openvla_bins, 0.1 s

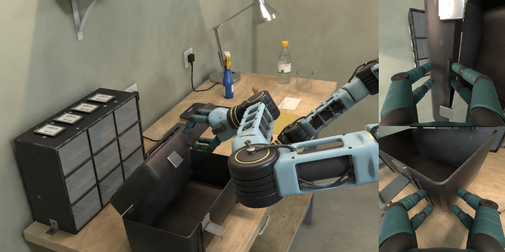R 172 166 1414, -79 61 2, -23 -32 92, 52, tips 18 -34 131, 19 35 131, -19 26 130, -19 -26 130. L 13 24 1191, -74 30 61, 49 85 18, 33, tips 18 25 130, 19 -23 130, -19 -23 130, -19 25 130. Camera 863, -7 -89 -45

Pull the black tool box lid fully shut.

128 128 128 128 128 128 86 128 128 128 128 128 128 128 128 128 128 128 128 132 134 129 127 129 126 114 128 131 128 128 126 128 128 125 128 128 132 127
